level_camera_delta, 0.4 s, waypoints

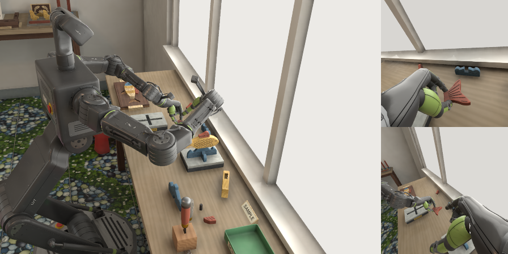R 38 806 1414, -60 71 36, 51 0 86, 61, tips 16 -4 124, 15 99 126, 6 44 74, -10 40 66, -21 39 60. L -16 1019 1660, 31 94 -15, -57 5 -82, 8, tips 15 -30 124, 17 -63 125, 6 -43 67, -9 -40 59, -21 -39 53. Base. Camera 1105, 2 54 84, 100 -4 0

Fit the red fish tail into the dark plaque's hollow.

R500500500500500500501t500500500i500501500m500500500r500500500l500500499 L430482584499520500492t502479493i503520492m500499496r499499498l500499499 B500500500
